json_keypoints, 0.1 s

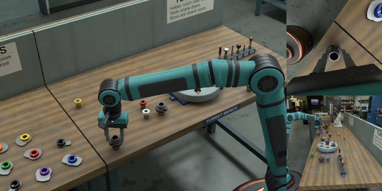R 422 616 54, 1 0 -100, 57 82 0, 48. Base. Camera -675 1038 1102, 72 -37 -59, -47 -88 -3
{"arm": {"points": [421.8, 616.0, 174.3, 403.1, 588.1, 54.1, 441.8, 644.1, 54.4]}, "base": [0.0, 0.0, 0.000]}

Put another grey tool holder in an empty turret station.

{"arm": {"points": [422.1, 615.7, 172.1, 403.4, 587.7, 52.0, 442.1, 643.7, 52.3]}, "base": [-0.1, -0.2, 0.000]}
